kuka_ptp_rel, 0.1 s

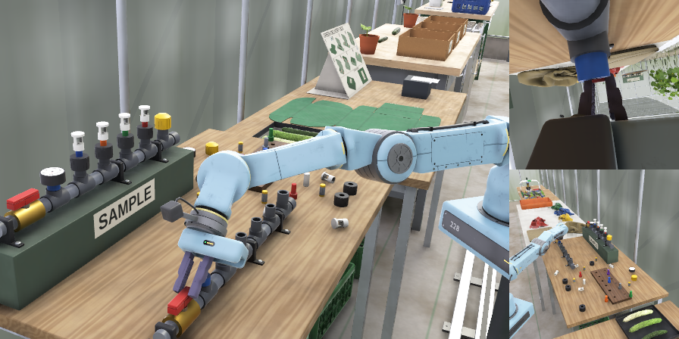R joints -3 83 14 14 8 59 109, 889 155 71, 51 53 -68, -72 70 1, 15. Torso joints 513. Base. Camera 1078 882 571, -35 -86 -37, -93 36 5

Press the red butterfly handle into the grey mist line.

PTP_REL {A1 0.01, A2 0.19, A3 0.05, A4 0.00, A5 0.06, A6 -0.14, A7 -0.09}
GRIP(0.3)
